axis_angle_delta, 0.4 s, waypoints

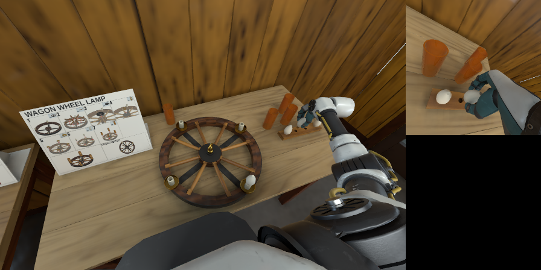R 433 -693 890, 0 0 -100, 91 -42 0, 27, tips 15 23 124, 23 66 125, 6 65 125, -10 40 61, -21 40 55. Base. Camera 67 -33 1503, 58 -21 -78, -34 -94 0

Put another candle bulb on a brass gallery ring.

position: 1.9 5.5 6.1; rotation: 0.00 0.00 1.00 26.6; gripper: 1.2; thumb: 0.1 1.3 -0.3; index: 0.0 -0.5 -0.1; middle: 0.0 -0.5 -0.2; ring: 0.0 0.1 -0.3; little: 0.0 0.0 -0.3
base: 0.0 0.0 0.0
